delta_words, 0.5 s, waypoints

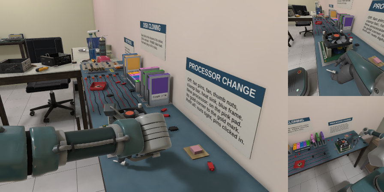R -63 389 497, -50 85 18, 33 0 94, 13, tips 15 27 125, 16 66 126, 7 43 74, -10 40 66, -22 39 60. Base. Camera 429, 0 38 92, 100 1 0

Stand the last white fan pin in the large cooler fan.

R down 24 away 1 cw 1 close 1t500500500i500500500m500500500r500500500l501500500 B500500500
